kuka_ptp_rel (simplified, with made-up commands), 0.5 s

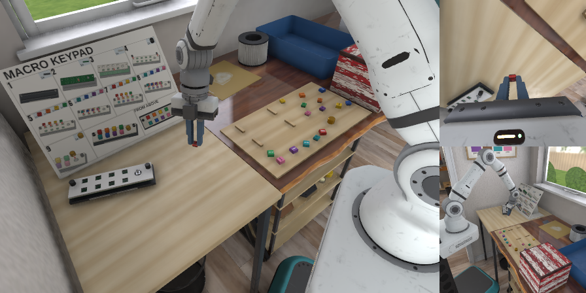R joints 14 39 108 20 42 45, 542 -67 74, -7 26 -96, -97 -25 0, 14. Torso joints 483. Base. Camera 202 366 577, 37 -61 -70, -87 -49 -4

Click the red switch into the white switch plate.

PTP_REL {A1 -9.01, A2 3.34, A3 -7.50, A4 4.70, A5 -3.23, A6 26.60}
GRIP(0.0)
